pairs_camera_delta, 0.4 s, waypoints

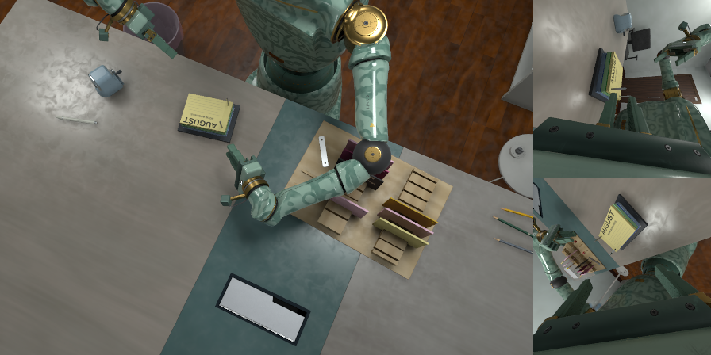R -275 -354 1147, 60 46 66, -44 -50 74, 110. L -98 -72 1184, -49 -73 48, 17 -62 -77, 19. Base. Camera 1991, -2 -26 -96

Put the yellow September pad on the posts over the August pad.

R: position x=+0 y=+0 z=+0 rotation rx=+0.0 ry=-0.1 rz=+0.0 | L: position x=+134 y=+50 z=-52 rotation rx=-19.8 ry=-3.8 rz=+6.2 | base forward=+0 left=+0 turn_left=+0.0
